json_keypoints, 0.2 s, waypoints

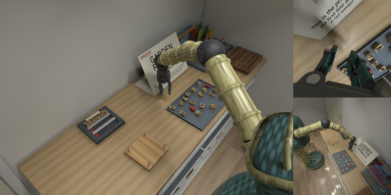R 838 -548 80, -19 -5 -98, -77 -61 18, 38. Base. Camera 124 343 1149, 50 -50 -71, -70 -71 1
{"arm": {"points": [860.3, -542.4, 198.1, 860.3, -530.2, 75.2, 815.3, -565.6, 85.5]}, "base": [0.0, 0.0, 0.000]}

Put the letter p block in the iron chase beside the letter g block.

{"arm": {"points": [839.7, -602.0, 198.9, 841.5, -606.8, 75.5, 788.1, -625.3, 89.1]}}
